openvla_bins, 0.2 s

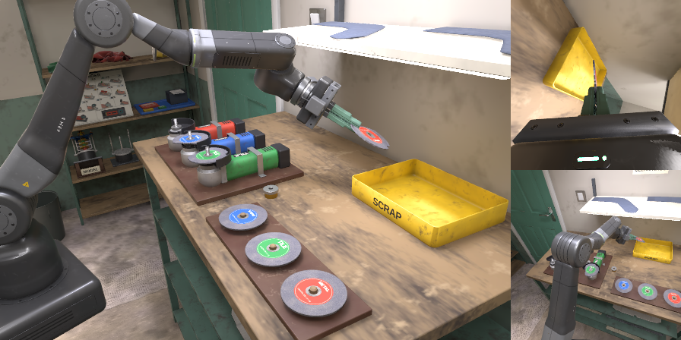R 224 -102 911, 83 55 -10, 45 -76 -48, 2. Base. Camera 474, -7 -91 -42

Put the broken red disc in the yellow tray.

166 147 114 135 124 132 0 128 128 128
